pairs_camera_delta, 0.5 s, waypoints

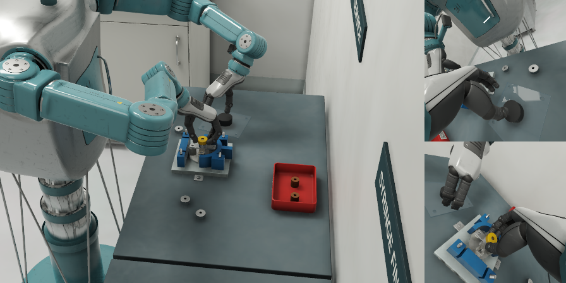R -27 -8 1641, -1 79 61, 100 2 -1, 20, tips 15 29 124, 25 64 125, 7 65 125. L 17 -81 1771, 0 79 61, 79 -37 49, 52, tips 15 -14 124, 23 -80 126, 6 -80 125. Base. Camera 1062, 0 -80 -61

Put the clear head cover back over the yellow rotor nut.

R: position x=+2 y=+0 z=+0 rotation rx=-0.3 ry=+15.9 rz=+12.1 grip=-15 thumb thumb_x=+3 thumb_y=+15 thumb_z=-4 index index_x=-2 index_y=-7 index_z=-2 middle middle_x=+0 middle_y=-7 middle_z=-3 | L: position x=-1 y=+0 z=+1 grip=-1 thumb thumb_x=+0 thumb_y=+0 thumb_z=+0 index index_x=+0 index_y=-1 index_z=+0 middle middle_x=+0 middle_y=+0 middle_z=+0 | base forward=+0 left=+0 turn_left=+0.0
